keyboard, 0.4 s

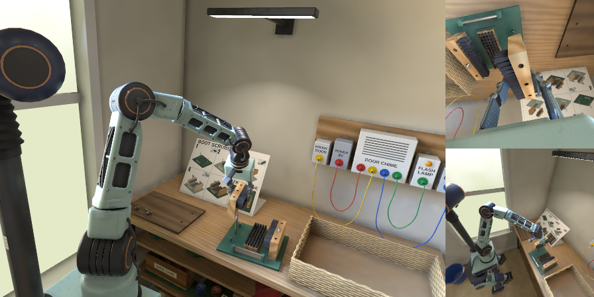R 107 504 960, 12 90 42, -96 0 30, 53. Base. Camera 1481, 2 32 95, 100 -8 0

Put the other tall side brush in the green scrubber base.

> d7 f18 s5 e4 x11
